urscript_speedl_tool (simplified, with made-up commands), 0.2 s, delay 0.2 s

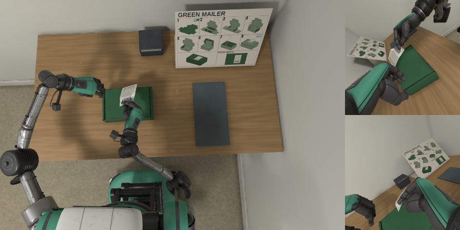R -207 951 229, -55 44 70, 74 -12 66, 0, tips 7 54 118, 19 41 120, 6 46 63, -10 43 56, -22 42 51. L -345 977 268, 0 100 0, -100 0 -6, 26, tips 15 -26 124, 21 -67 126, 4 -67 126, -12 -68 122, -27 -70 109. Base. Camera 1928, 0 98 18, 100 0 0

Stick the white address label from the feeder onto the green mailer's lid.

right: speedl(in_tool([-0.063, -0.014, 0.018, 0.02, 0.16, 0.29]), a=5)
right: rq_move(254)
right: set_thumb([0.000, 0.000, 0.000])
right: set_index([0.000, 0.000, 0.000])
right: set_middle([0.000, 0.000, 0.000])
right: set_ring([0.000, 0.000, 0.000])
right: set_little([0.000, 0.000, 0.000])
left: speedl(in_tool([0.000, 0.000, 0.000, 0.00, 0.00, 0.00]), a=5)
left: rq_move(187)
left: set_thumb([0.000, 0.000, 0.000])
left: set_index([0.000, 0.000, 0.000])
left: set_middle([0.000, 0.000, 0.000])
left: set_ring([0.000, 0.000, 0.000])
left: set_little([0.000, 0.000, 0.000])
set_base([0.000, 0.000, 0.00])
